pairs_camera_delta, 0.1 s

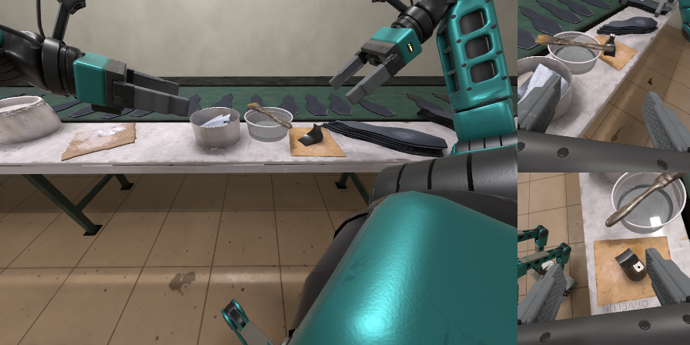R 192 -188 398, -67 58 47, -3 -65 76, 92. L -152 -137 324, 81 2 58, 47 57 -67, 94. Camera 277, 0 -76 -65

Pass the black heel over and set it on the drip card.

R: position x=+0 y=-1 z=-6 rotation rx=+0.0 ry=+0.8 rz=+1.4 grip=+2 | L: position x=+0 y=+0 z=+0 rotation rx=+0.0 ry=-0.1 rz=+0.0
